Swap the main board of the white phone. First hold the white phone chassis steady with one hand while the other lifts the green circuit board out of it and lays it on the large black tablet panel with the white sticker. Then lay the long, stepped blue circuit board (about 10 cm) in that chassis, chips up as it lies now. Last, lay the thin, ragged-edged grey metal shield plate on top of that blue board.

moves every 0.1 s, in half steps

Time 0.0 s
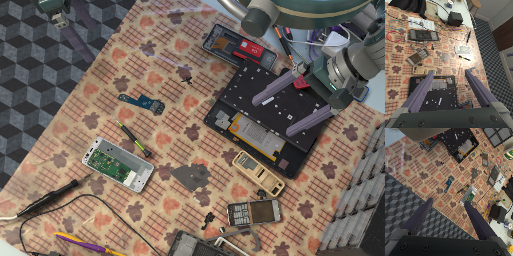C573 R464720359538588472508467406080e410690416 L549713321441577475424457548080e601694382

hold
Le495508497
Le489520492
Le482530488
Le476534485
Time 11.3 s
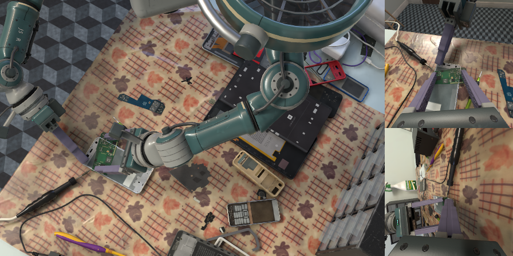C573 R458762310561556443459583538000e434719397 L466762315437576515523500597063e552700331

L501496510499508497497
L501488507498496499500
L500482504500484500500
L502488505500474500500
L503496506500466500500
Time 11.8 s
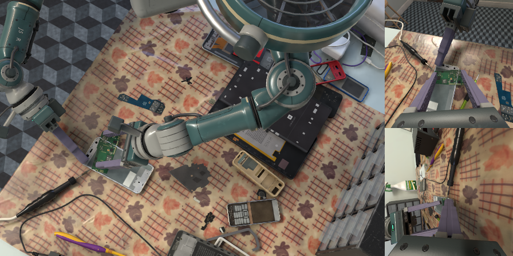C573 R458762310561556443459583538000e434719397 L467760316437577508513500599060e554698330

L505502507500462500497
L504500509502460501500
L504500509502458501497
L501500510502458501500
L502502508500458500496e501514503
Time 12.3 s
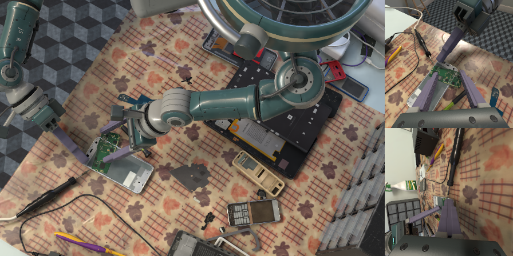C573 R458762310561556443459583538000e434719397 L468760318437577487480500598050e558695330

L504502505500458500500
L504500505500458500500
L504500505500456500500
L503500506500456500500
L503500506500458500500
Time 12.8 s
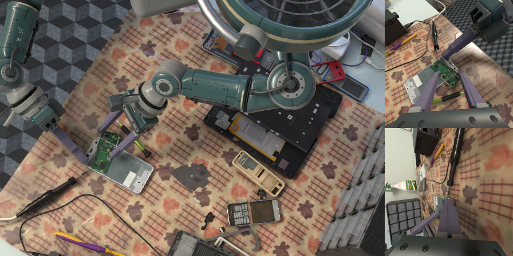C573 R458762310561556443459583538000e434719397 L469760319446577466447500585050e555701332

L503500506500458500500
L505502507500458500500
L505502507500458500500e459518505
L505500507500460500500e456516506
L505500507500460500500e455516507
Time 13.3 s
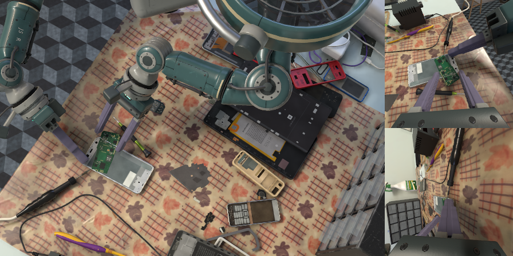C573 R458762310561556443459583538000e434719397 L470760321460577449421500562050e546706333

L507502508500460500500
L505502507500464500500
L504502505500470500500
L504502505500476500500
L504500505500482500500e475498504
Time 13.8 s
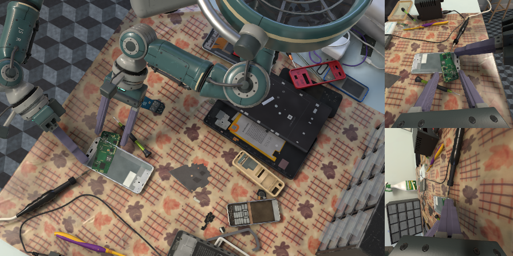C573 R458762310561556443459583538000e434720397 L471760322475577441408500539050e537710336

hold
hold
hold
hold
L497504501500494500500
L497508501500488500500e477496504
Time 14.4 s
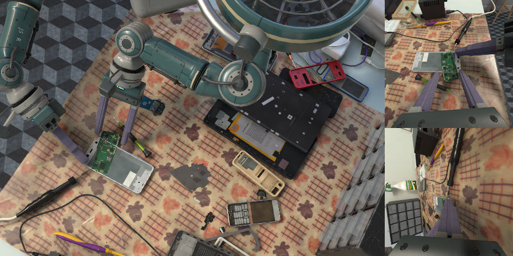C573 R458762310561556443459583538000e434719397 L471760323478577440406500534050e535710336

L495510502500484500500e470494504
L497510501500484500500e472494505
L497514501500488500500e479496505
L500514500500492500500e486496504
L500510500
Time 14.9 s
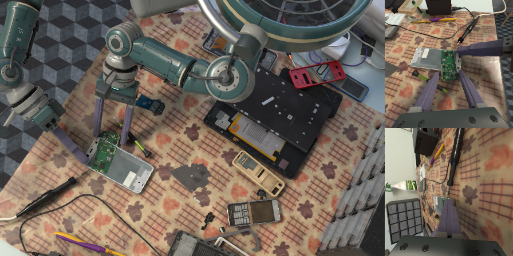C573 R458762310561556443459583538000e434719397 L470763323484576438403500525050e529708337

hold
hold
L500502500500500500497
hold
hold
hold
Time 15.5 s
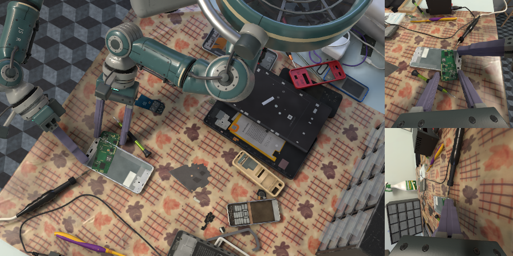C573 R458762310561556443459583538000e434719397 L470764322484576438403500524047e529709337

L501500503500500500497
hold
L499500502500500500497
L500500500
L500500500501500498497
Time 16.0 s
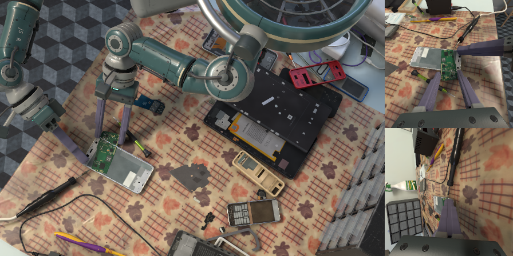C573 R458762310561556443459583538000e434719397 L470764323484576437403500524042e529709337

hold
hold
hold
L502480501e500482491
L505458498500502500500e506472485
L525438488500508500500e532460474
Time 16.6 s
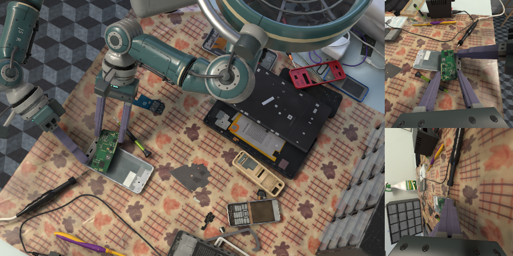C573 R458762310561556443459583538000e434719397 L470758322484577438403500525041e529706336

L548436478500514500500e567460468
L576452464500522500500e609458468
L595478456503526499500
L605496453503530499500
L607502454501530498500
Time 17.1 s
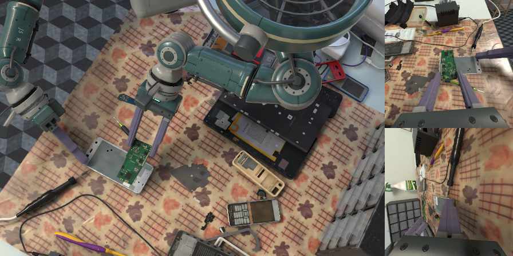C573 R458762310561556443459583538000e434720397 L490751313471577443411500545041e556697331

L608502456501532498500
L612502458501532498500
L615502469501534498500
L617502482501534498500
L613500498501534498500
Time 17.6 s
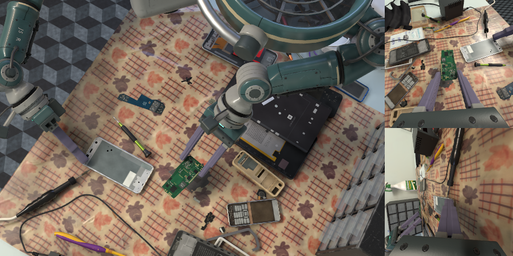C573 R458762310561556443459583538000e434720397 L517751306458578454426500568041e591689347

L606500510500534500500
L598500524500534500500
L596500537500534500500e544478590
L591500550501534498500
L590502565501534498500
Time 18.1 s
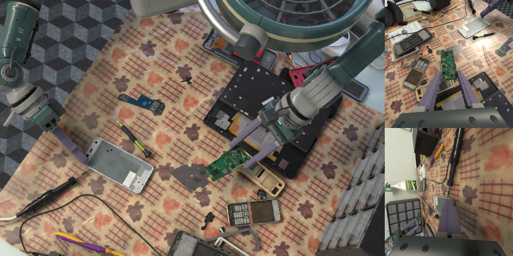C573 R458762310561556443459583538000e434720397 L541751313447579468447500585041e605682370

L588502580501534498500
L585500590501536498500e515500602
L580500596501536498500e505514599
L579502598501536498500e499510586
L574508590503532499500e495508568
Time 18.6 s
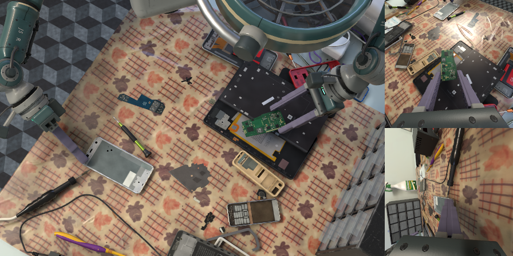C573 R458762310561556443459583538000e434720397 L562751334441579482472501596041e608682393

L562520575503528499500
L546536557503522499500
L527544535501514498500
L514540517501508498500
hold
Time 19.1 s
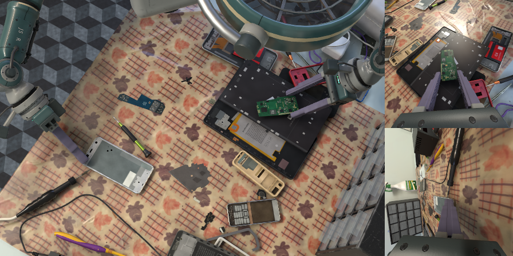C573 R458762310561556443459583538000e434719397 L570759344440579490485500599041e607685399

hold
hold
hold
L500504500
L500508500
L502510501
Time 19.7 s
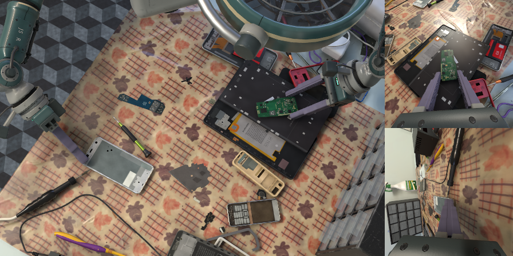C573 R458762310561556443459583538000e434719397 L570760344440580491485500599041e607685398

L502508501
L501508503
R500500500500500500500 L500500500
hold
hold
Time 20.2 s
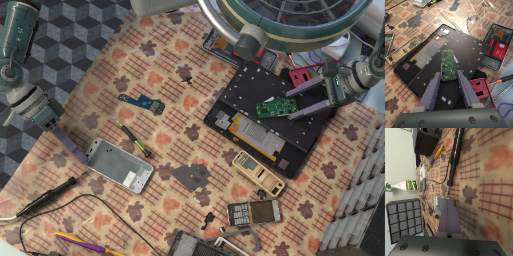C573 R458762310561556443459583538000e434719397 L570761344440579491485500599041e607686398

L499500502
hold
hold
L500500500500500500514
hold
hold
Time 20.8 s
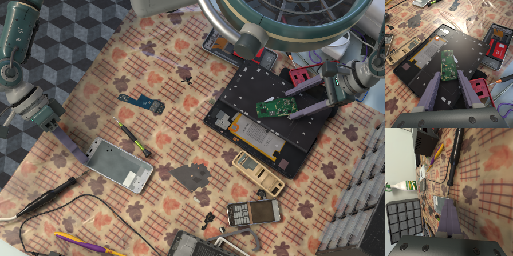C573 R458762310561556443459583538000e434719397 L570761344440580491485500599047e607686398

hold
hold
hold
R502496501 L500498500
R503478504 L500492500
R509460509502502501500 L500484500
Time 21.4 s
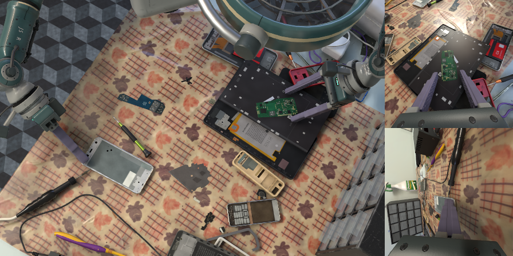C573 R458760310561556443459583538000e433719398 L570760344440580491485500599055e607685398

R524456527504506505500 L502478501
R542464544506508506500 L502476501
R560480562508512507500 L504472502
R569492570508514507500 L504468502
R575500575508514507500 L506468501
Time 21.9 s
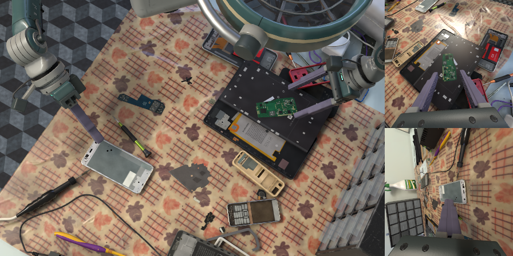C573 R468754321553562441458579545000e428726410 L571754344440580491485500599055e607682400

R575504575511514506500e516536541 L510470503
R573504571511514506500 L511472501
R570504568511514506500 L509474500
R561508560508512507500 L509478500
R548516549507510504500 L506482501
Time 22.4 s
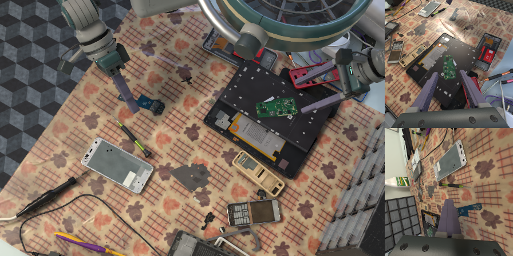C573 R485755338542569441460573556000e434734418 L573747345440580491485500599055e606680402

R532526533505506503500 L506484501
R519530519 L504486500
R509520509
R503510504
hold
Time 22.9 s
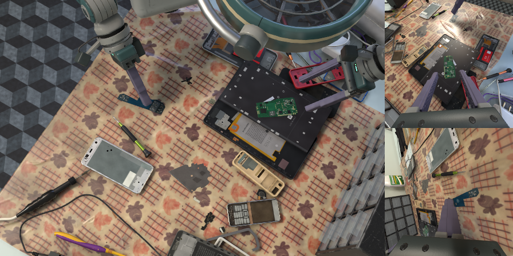C573 R490760343539571441461571559000e437737421 L574744345440580491485500599055e606679403

hold
R500512500
R500524500
R500530500
R497524501
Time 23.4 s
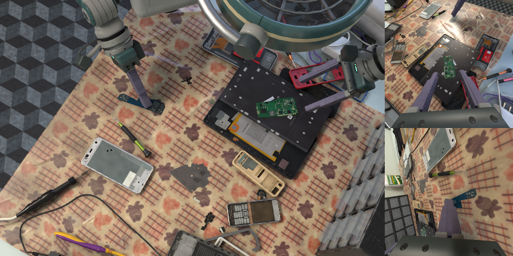C573 R490763343540571441461571559000e438737423 L574744345440580491485500599055e606679403

R491512504498500499500
R484510509496500498500
R473510517495502497500
R463510521495502497500
R455510528493500496500
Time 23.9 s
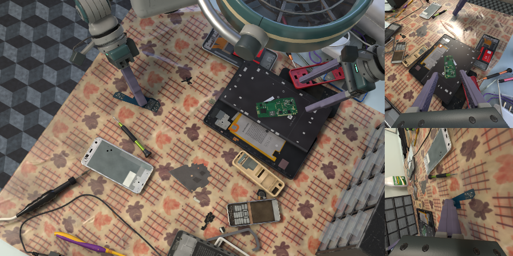C573 R486763344542565437464576555000e434737429 L574744344440580491485500599055e606679403

R449512531489500494500
R442510535489500492500
R439510537489502492500e448462565
R441512536490500493500
R445512534489500494500
